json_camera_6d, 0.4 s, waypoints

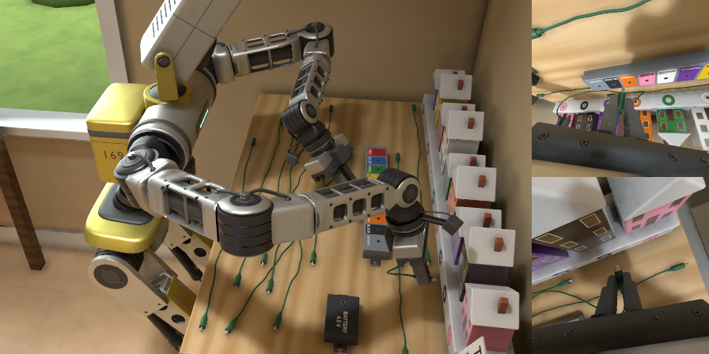R 299 186 1146, 34 80 49, -29 59 -76, 11. L 197 32 1343, 59 78 21, 57 -59 57, 11. Base. Camera 951, -2 -79 -61
{"right": {"position": [0.299, 0.186, 1.146], "rotation": [0.895, -0.118, -0.431, -0.287, 0.586, -0.758], "gripper": 0.011}, "left": {"position": [0.197, 0.032, 1.343], "rotation": [-0.568, 0.218, 0.793, 0.570, -0.591, 0.571], "gripper": 0.011}, "base": [0.000, 0.000, 0.000]}

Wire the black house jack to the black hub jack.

{"right": {"position": [0.309, 0.185, 1.157], "rotation": [0.925, -0.201, -0.323, -0.143, 0.603, -0.785], "gripper": 0.000}, "left": {"position": [0.201, 0.067, 1.327], "rotation": [-0.549, 0.427, 0.719, 0.479, -0.544, 0.689], "gripper": 0.000}, "base": [0.000, 0.000, 0.000]}
